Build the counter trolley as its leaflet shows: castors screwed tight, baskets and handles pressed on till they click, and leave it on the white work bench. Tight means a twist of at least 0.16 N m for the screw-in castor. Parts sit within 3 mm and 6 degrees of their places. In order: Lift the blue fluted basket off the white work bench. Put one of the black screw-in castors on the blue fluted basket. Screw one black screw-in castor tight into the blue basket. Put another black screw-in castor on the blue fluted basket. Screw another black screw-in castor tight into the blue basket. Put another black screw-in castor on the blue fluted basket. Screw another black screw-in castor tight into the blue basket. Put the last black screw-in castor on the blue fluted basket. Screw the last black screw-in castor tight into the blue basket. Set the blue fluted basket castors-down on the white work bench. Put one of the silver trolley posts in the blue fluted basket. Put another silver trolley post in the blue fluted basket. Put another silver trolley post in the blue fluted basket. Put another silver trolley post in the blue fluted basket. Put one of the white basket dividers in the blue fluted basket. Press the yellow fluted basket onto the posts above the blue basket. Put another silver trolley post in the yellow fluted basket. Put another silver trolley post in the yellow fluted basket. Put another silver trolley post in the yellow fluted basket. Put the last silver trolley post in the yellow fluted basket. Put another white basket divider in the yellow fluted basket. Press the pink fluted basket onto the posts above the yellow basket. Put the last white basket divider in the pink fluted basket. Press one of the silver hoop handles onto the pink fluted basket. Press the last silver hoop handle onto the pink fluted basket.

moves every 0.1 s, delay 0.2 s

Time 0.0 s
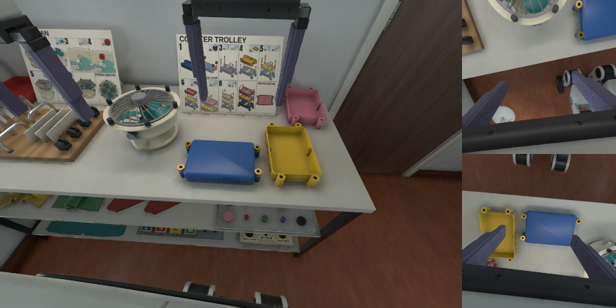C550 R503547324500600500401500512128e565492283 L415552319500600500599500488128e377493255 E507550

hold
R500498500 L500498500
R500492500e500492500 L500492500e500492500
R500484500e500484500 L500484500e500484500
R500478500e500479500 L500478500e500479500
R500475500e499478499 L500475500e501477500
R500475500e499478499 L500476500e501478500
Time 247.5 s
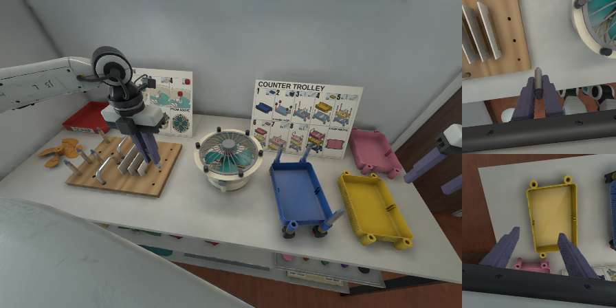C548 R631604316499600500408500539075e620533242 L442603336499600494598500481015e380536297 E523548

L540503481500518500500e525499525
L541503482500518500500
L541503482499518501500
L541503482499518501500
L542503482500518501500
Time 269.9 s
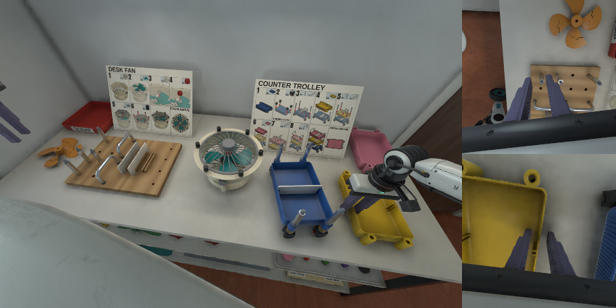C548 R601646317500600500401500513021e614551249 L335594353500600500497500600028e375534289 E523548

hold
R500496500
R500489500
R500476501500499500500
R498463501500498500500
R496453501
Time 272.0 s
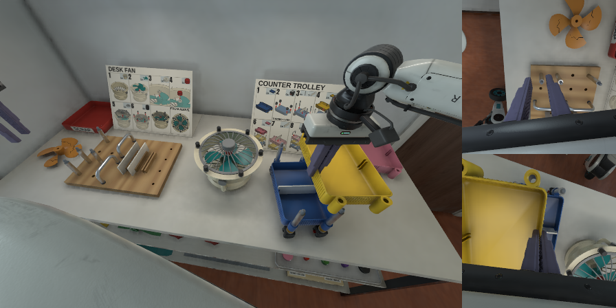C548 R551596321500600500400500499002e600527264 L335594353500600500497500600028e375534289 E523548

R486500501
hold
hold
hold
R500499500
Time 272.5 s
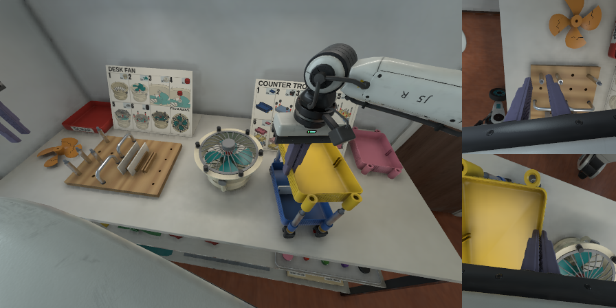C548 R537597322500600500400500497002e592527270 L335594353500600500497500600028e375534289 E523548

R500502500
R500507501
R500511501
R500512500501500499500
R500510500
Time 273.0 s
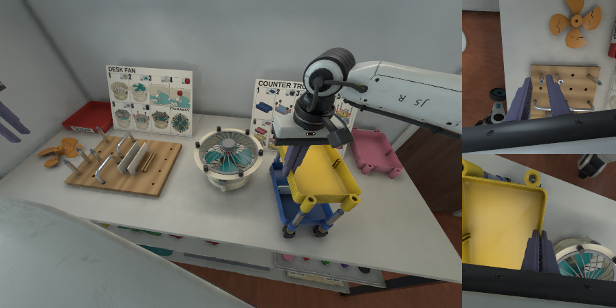C548 R537599322500600500400500497002e592528270 L335594353500600500497500600028e375534289 E523548

R500508500500500499500
R501507500
R500505500
R500503500
hold
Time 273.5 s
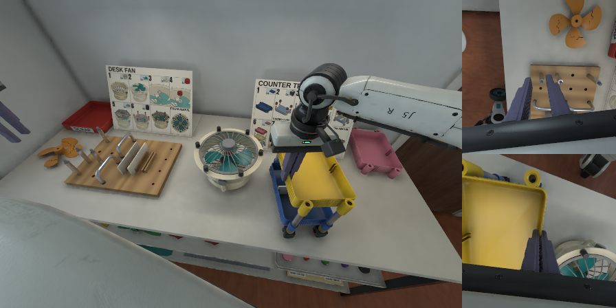C548 R538604322500600500400500497002e592531270 L335594353500600500497500600028e375534289 E523548

hold
R500501500500500500530
hold
hold
hold
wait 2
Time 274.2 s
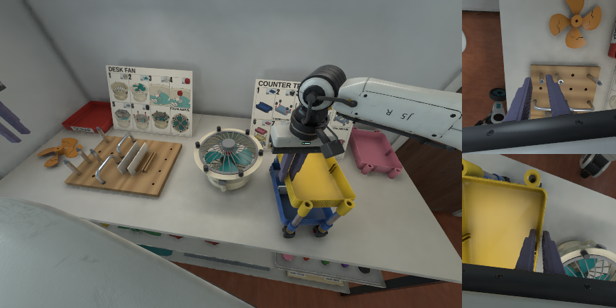C548 R538605322500600500400500497023e592531271 L335594353500600500497500600028e375534289 E523548

R500496500
R500489500
R505479502
R513471505
R525475509
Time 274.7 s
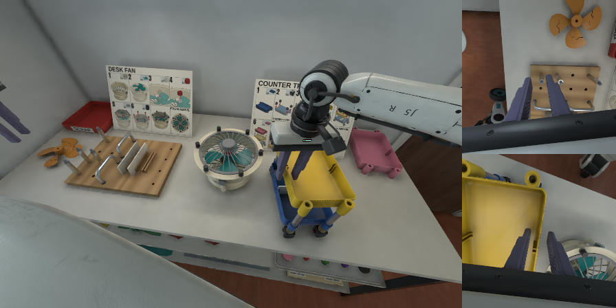C548 R538601322500600500400500497032e592530270 L335594353500600500497500600028e375534289 E523548

R539490514
R539508514
R527523509
R513529505
R504526502
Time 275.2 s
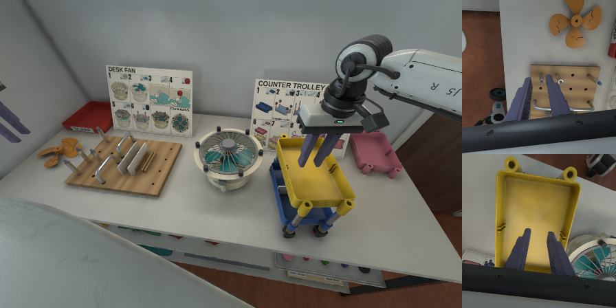C548 R554596328500600500400500497032e596527267 L335594353500600500497500600028e374534289 E523548

R500519500
R499513500
R500507500
R500503500
hold
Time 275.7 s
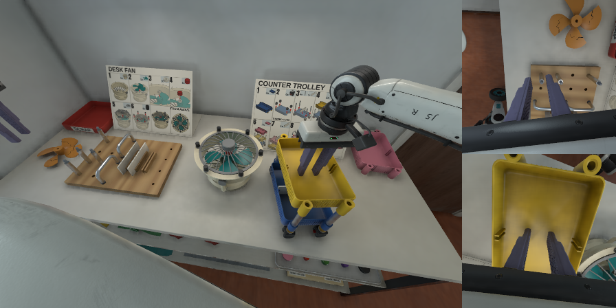C548 R556607329500600500400500497032e597533267 L335594353500600500497500600028e375534289 E523548

hold
R500504500
R500506500
R500508500
R500510500
R500513500
R500515500
R501515500
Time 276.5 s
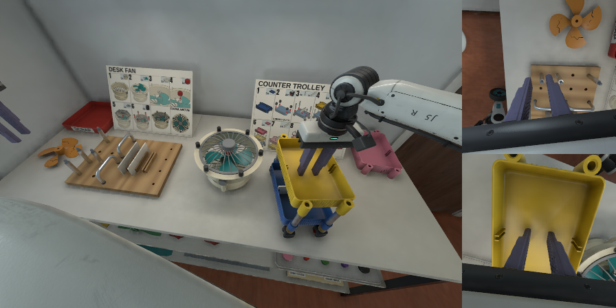C548 R556607329500600500400500497032e598534267 L335594353500600501497499600028e375534290 E523548

R501516500
R500517500
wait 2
R501509500 L503504509501503501510
R501499500 L506508518504508502500
R500480500 L510513529508516504500
R500460500501501500500 L512517536511523507500
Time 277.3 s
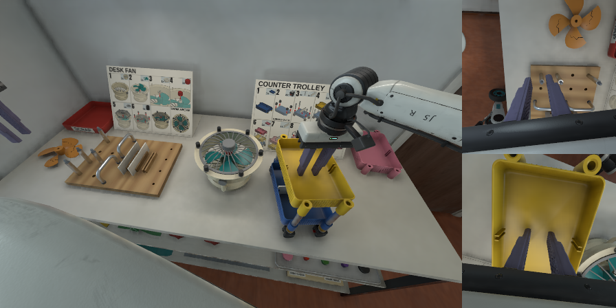C548 R556607330500600500400500497032e597534268 L335594354500600501499499600028e375534290 E523548

R502452498501507500500e502474496 L513518540512527509500
R507456498500516500500e501474496 L514518541513529511500
R516468497499530500500 L513518540513529513500
R524479495500543500500 L512517539512528514500
R526485494500549500500 L513516539511528516500
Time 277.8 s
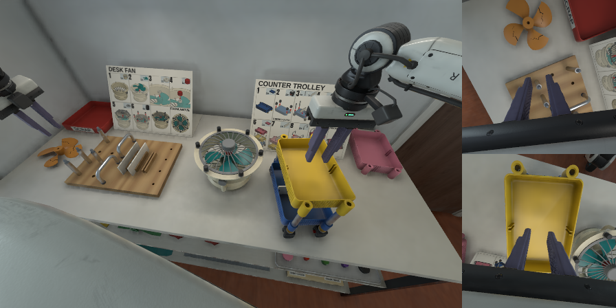C548 R557589329500600501400500509032e598524265 L341603373490597522542484589032e373536287 E523548

R526489494500549500500 L514517540511527518500
R525490494500549500500 L514518541510525518500
R523491494500549501500 L514517540508523518500
R523492494500549501500e509490488 L511513531506516514500
R523492495500550500500e507489489 L507508520504509509500
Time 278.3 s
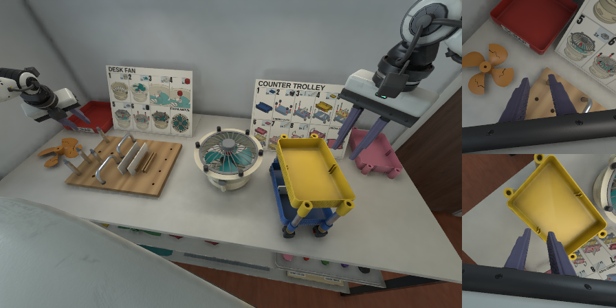C548 R571580326501600501444500583032e605519259 L349613395480585548584490553038e375539290 E523548

R522491495500550500500e507494490 L502503510502504504500
R522492494500549500500e508497490 L501501503
R522493495500549500500e507495490
R521493495500549500500e505493491
R521493495500549500500
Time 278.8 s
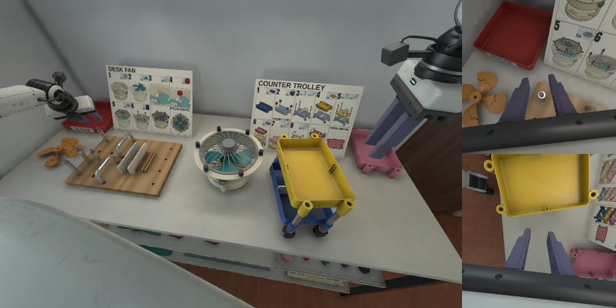C548 R583575322500600500535499594032e610515252 L352617404477579557593500538038e379541295 E523548

R521493495500549500500
R521493495500550500500
R521493495500550500500
R521493495500549500500
R521494495500549500500
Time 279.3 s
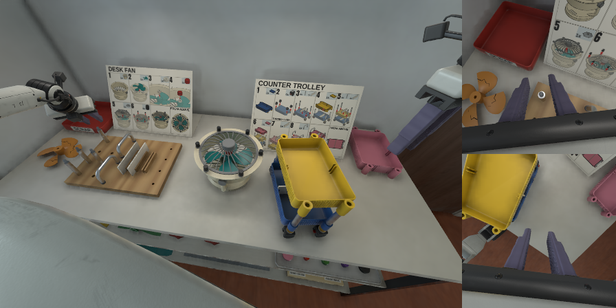C548 R595571320500600500597500526032e613512247 L352617404477579557593500538038e379541295 E523548

R521494495500549500500e502493493
R521493495500549500500e502492492
R521493496500549500500e502495493
R522493495500549500500e502496495
R522494495500549500500e501495495
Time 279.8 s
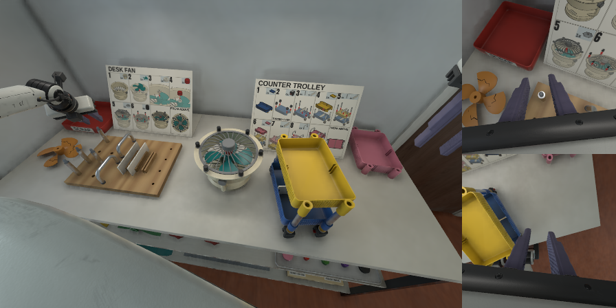C548 R607568317500600500577500436032e615509243 L352617404477579557593500538038e379541295 E523548

R522493495500549500500
R522492495500549500500
R523493494499550500500
R524493494499550499500
R524492495500549499500
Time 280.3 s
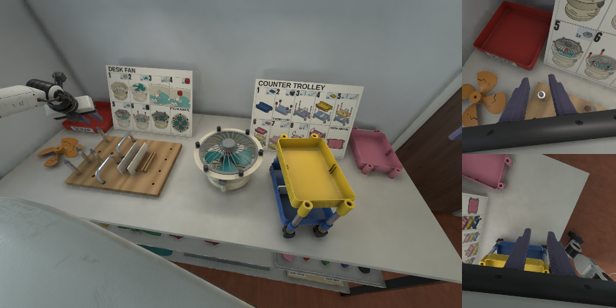C548 R619563314500600501494501400032e615507240 L352617404477579557593500538038e379541295 E523548

R525492494500549500500
R526492493500549500500
R527492494500547500500
R526491495500543500500
R520494495500532499500
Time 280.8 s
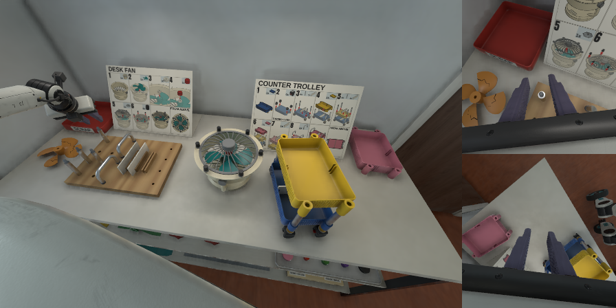C548 R633559311500600500415500447032e615506239 L352617404477579557593500538038e379541295 E523548

R513497496499520499500
R506498499500509500500
R501499501500502500500
R500500500
hold
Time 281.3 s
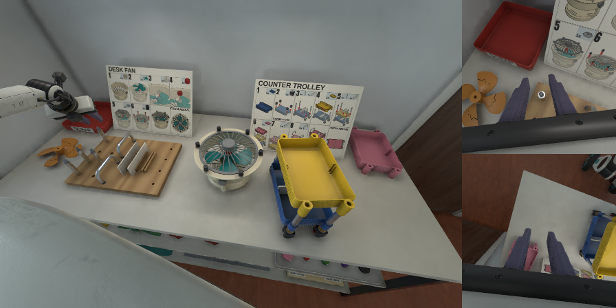C548 R642556309500600500400500497032e614506241 L352617404477579557593500538038e379541295 E523548

L500501500
L500505500
L500511500
L500519501
L500526501501500501500
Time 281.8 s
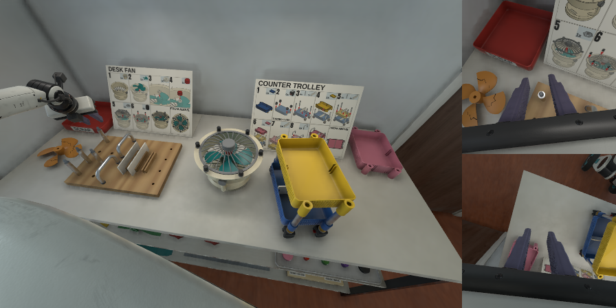C548 R642556309500600500400500497032e614506241 L352618404477579557593500538038e379541295 E523548

L500528501
L500526500500500500500
L500519500
L500513500
hold
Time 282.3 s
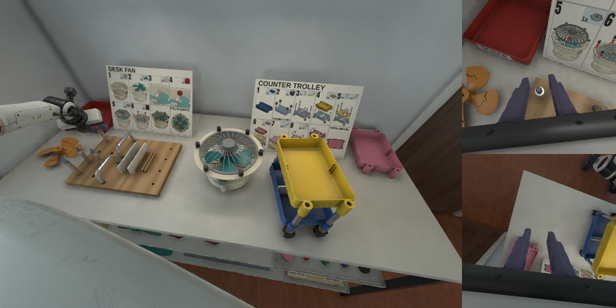C548 R642556309500600500400500497032e614506241 L352630405476578557593500538038e382546299 E523548

hold
hold
hold
L500501500500500500462
hold
L500500500
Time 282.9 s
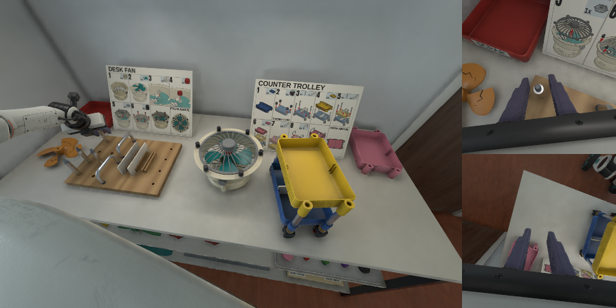C548 R642556309500600500400500497032e614506241 L352634405476578557593500538038e384548300 E523548

hold
hold
hold
L500499500
L500492500e498492498
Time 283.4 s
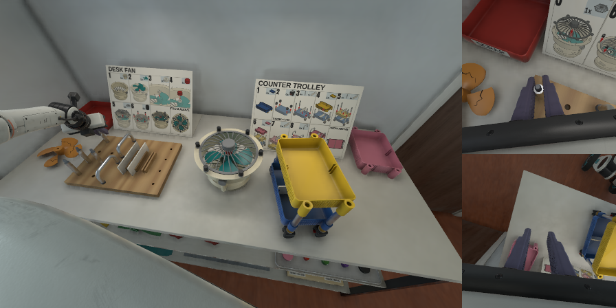C548 R642556309500600500400500497032e614506241 L352634405476578557593500538015e384548300 E523548

L501483499
L505470499500501500500
L511461498499503500500
L527464495498505500500
L542472492498507500500
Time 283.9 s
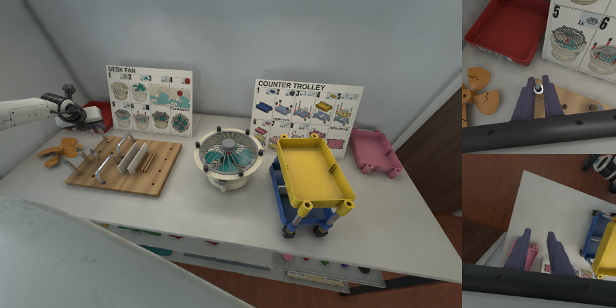C548 R642556309500600500400500497032e614506241 L353624404477579557593501537015e381544298 E523548

L550478491498508500500
L552482490497508499500
L553484490497508499500
L554486490497509500500
L554487490497510500500
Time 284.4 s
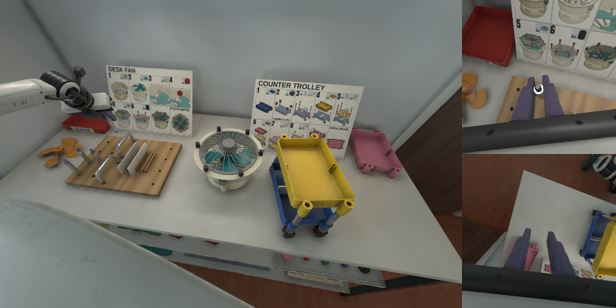C548 R642556309500600500400500497032e614506241 L377610400485581557597502524015e375538290 E523548

L555488490497510499500
L554489490497510499500
L554489490498511500500
L555490490498511500500
L555489490498511499500e508497514
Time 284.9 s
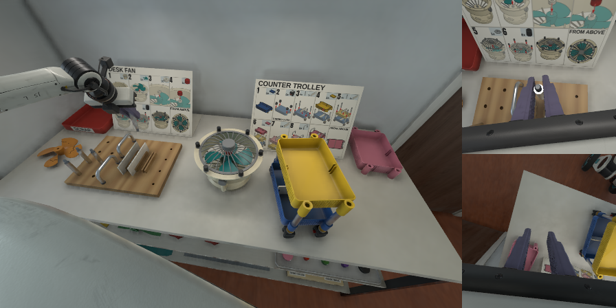C548 R642556309500600500400500497032e614506241 L407603394495584555600502506015e376537291 E523548

L555490489498511499500e509496516
L554490489498511499500
L554490490498511499500
L554490489499511499500
L554490489499511499500
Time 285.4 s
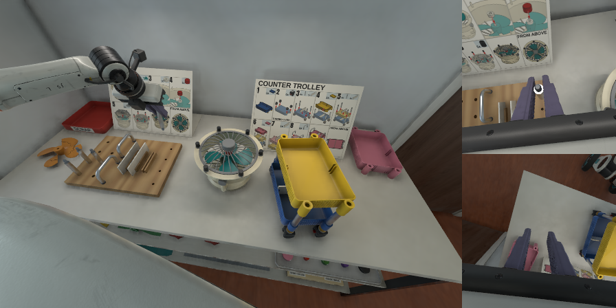C548 R642556309500600500400500497032e614506241 L438597388507585552599501485015e381536298 E523548

L555490490499512499500
L555491490500512499500
Re500500499 L555491489500512499500e523495519
L554490489500511499500e525492519
L554490490501511499500e527495519
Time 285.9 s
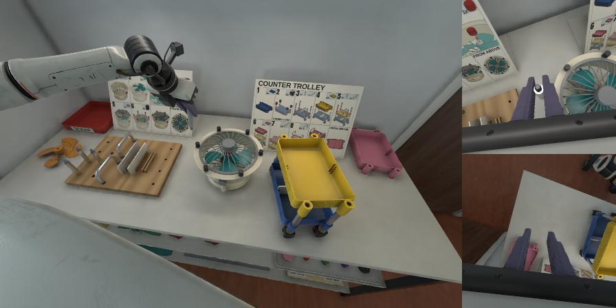C548 R642556309500600500400500497032e614506241 L468592383519586548593500463015e391536309 E523548

L554491489501511499500
L554491489501511498500
L554491489501511498500
L555491489501511499500
L555491489501511499500
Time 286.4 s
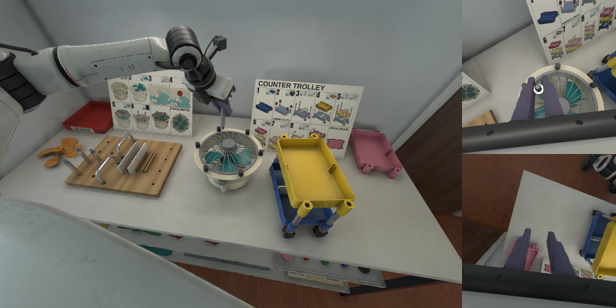C548 R642556309500600500400500497032e614506241 L498587377530585544583499445015e406534319 E523548

L554491489502510498500
L554491489502510497500
L554491489502510498500
L554492489502509498500
L554492489502509498500
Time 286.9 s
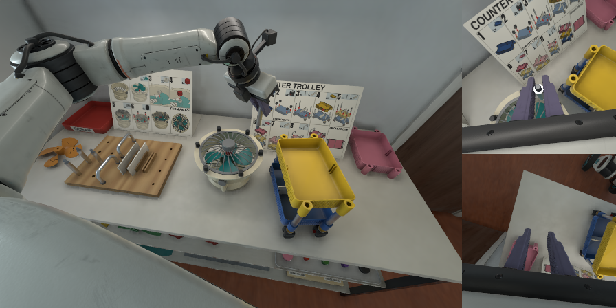C548 R642556309500600500400500497032e614506241 L529582371541583539570499429015e426532326 E523548

L554493490502508498500
L554493490503508498500
L552495489503508498500
L547498490502506498500
L534502493501504498500
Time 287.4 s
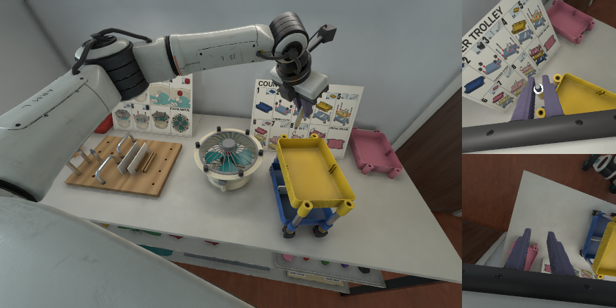C548 R642556309500600500400500497032e614506241 L559578365549580534558500418015e450532327 E523548

L520504496501503499500
L509503499
hold
hold
hold
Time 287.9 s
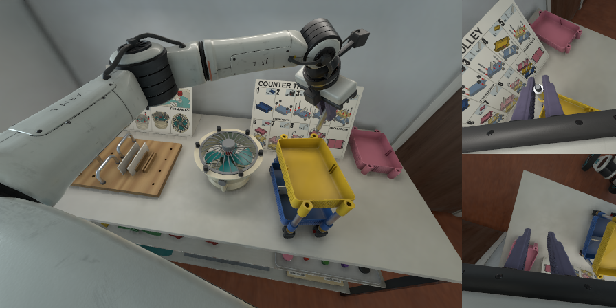C548 R642556309500600500400500497032e614506241 L572579362552579533553500415015e464532324 E523548

hold
L499505500
L499509500500500499500
L500511500
L500511501
L500511501
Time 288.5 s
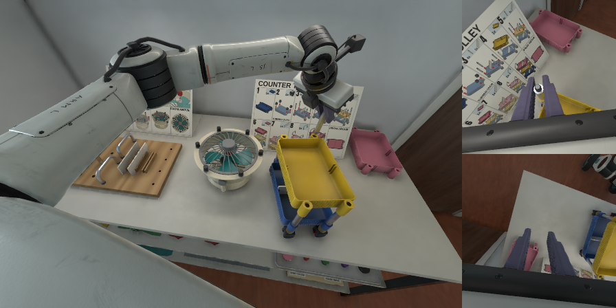C548 R642556309500600500400500497032e614506241 L572582362553579532553500415015e463534325 E523548

L500511500
L500509500
L500505500
L500502500
hold
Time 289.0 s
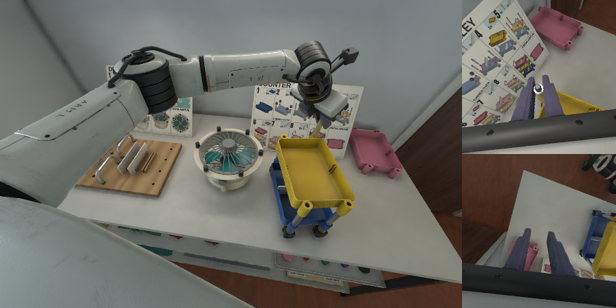C548 R642556309500600500400500497032e614506241 L572587362553578533553500415015e463537325 E523548

hold
L500502500500500500523
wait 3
L500500500
hold
L500495500
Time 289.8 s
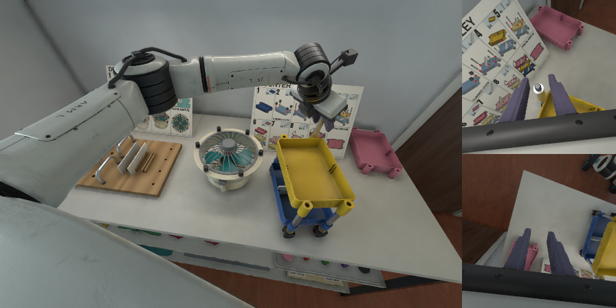C548 R642556309500600500400500497032e614506241 L572588362553578533553500415038e463537325 E523548

L500488500
L500476500
L500462500
L496453500499499501500
L491451500498498501500
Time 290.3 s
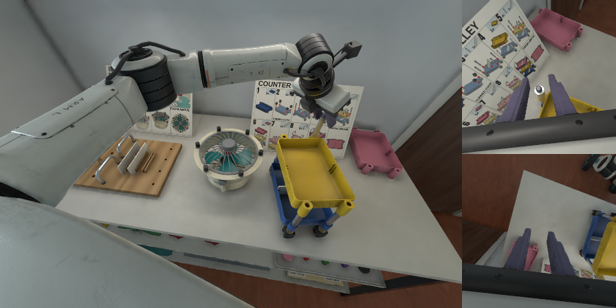C548 R642556309500600500400500497032e614506241 L572582362553578533553500415038e463534325 E523548

L477462500497496500500
L458481502495493500500
L447496503493491501500
L444504503493490501500
L444509502493490501500
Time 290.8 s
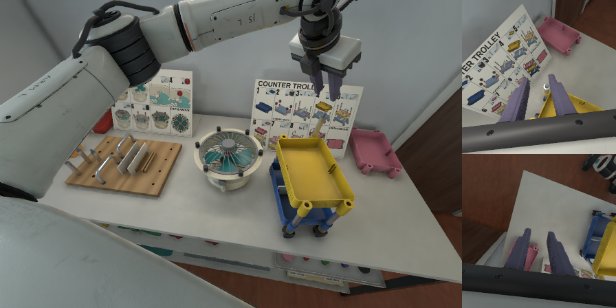C548 R642556309500600500400500497032e613506241 L561561363550580532558496419038e455524326 E523548

L444512502492490501500
L444513502492489501500
L444514502492488502500e458503494
L445515502492488502500
L445515502492488502500
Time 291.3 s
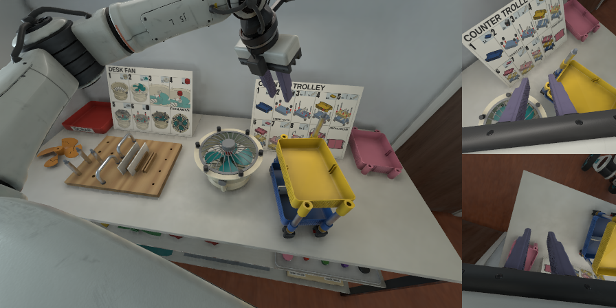C548 R642556309500600500400500497032e614506241 L531565364543585531573487433038e430526326 E523548

L445516502492487502500
L445516503493487502500
L445516502493487502500
L446515502493486502500
L446516502493485502500
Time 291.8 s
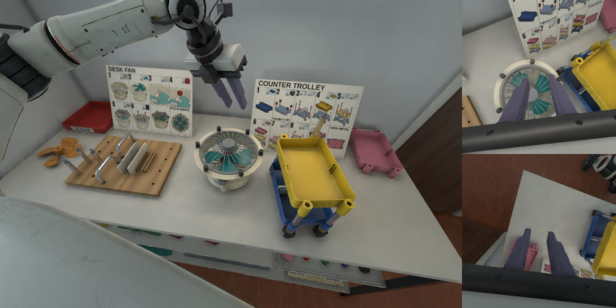C548 R642556309500600500400500497032e614506241 L500573365534590528587481455038e409529320 E523548

L446516502493485502500
L446516502494486502500
L446517502494486502500e474502478
L446517502495485503500
L446516502495485503500
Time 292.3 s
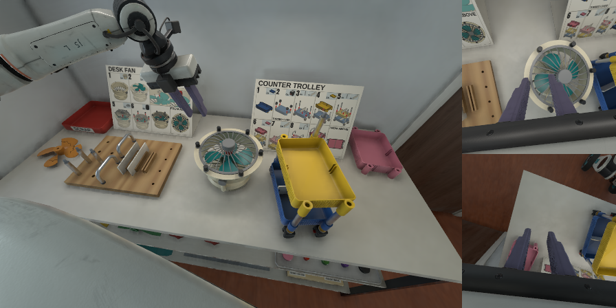C548 R642556309500600500400500497032e614506241 L470582366525594525596479483038e391533309 E523548

L446516502495485503500
L446516502496485502500
L446517502496485503500
L446516502496485503500
L446516502496485503500
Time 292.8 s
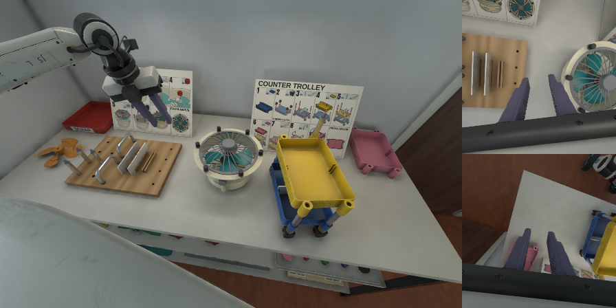C548 R642556309500600500400500497032e614506241 L440591367514597521598483513038e380535297 E523548

L446516502497485503500
L446516502498486503500
L446516502498486503500
L446516502498486503500
L447516502498486503500
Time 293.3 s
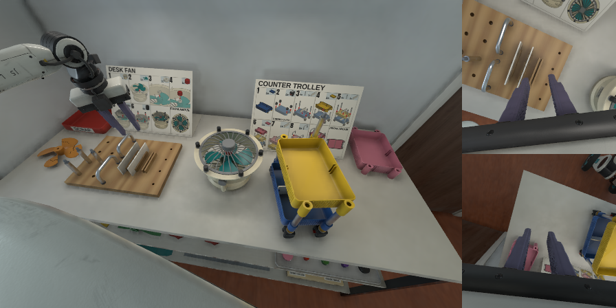C548 R642556309500600500400500497032e614506241 L410600368504598517591489541038e374536289 E523548

L447516502499487504500
L446516502499487504500
L446516502499488503500
L447516503500488503500
L448515503500489503500
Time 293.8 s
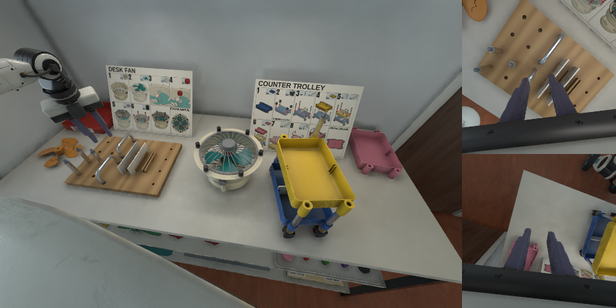C548 R642556309500600500400500497032e614506241 L380609369495599514577496563038e373536286 E523548

L451515503500490503500
L459513502500492503500
L472508502501495502500
L485504501501497502500
hold
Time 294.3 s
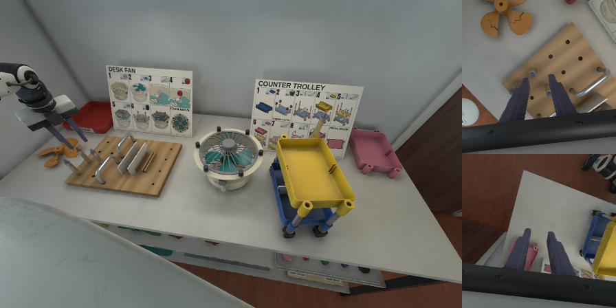C548 R642556309500600500400500497032e614506241 L352618370488599511564499577038e375538290 E523548

L499500500
L500500500
hold
L500503500
L500507500
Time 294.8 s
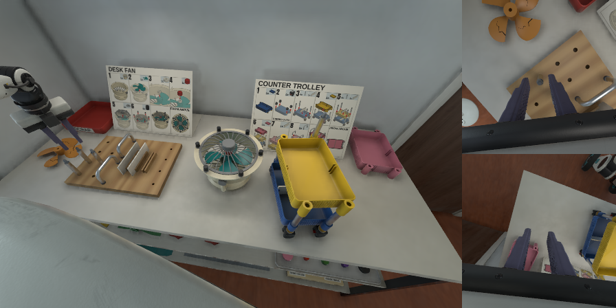C548 R642556309500600500400500497032e614506241 L348619370486598511562500579038e375539291 E523548

L500515500
L500524500
L500528500
L500528500
L500523500
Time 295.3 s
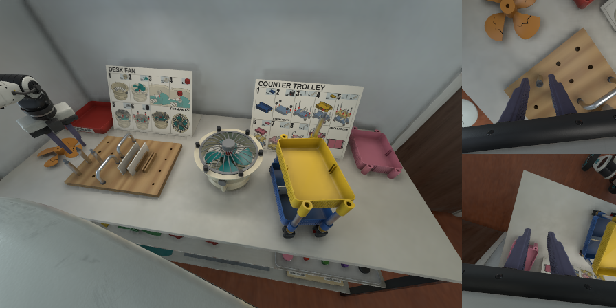C548 R642556309500600500400500497032e614506241 L348625370486598511562500579038e376540292 E523548

L500516500
L500509500
hold
hold
hold
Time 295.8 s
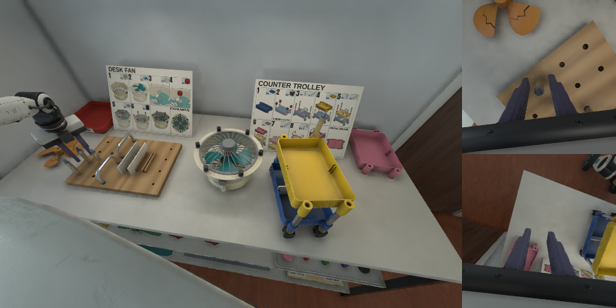C548 R642556309500600500400500497032e614506241 L348636370486598511562500579038e379544295 E523548

L500500500500500500462
hold
hold
hold
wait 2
L500495500
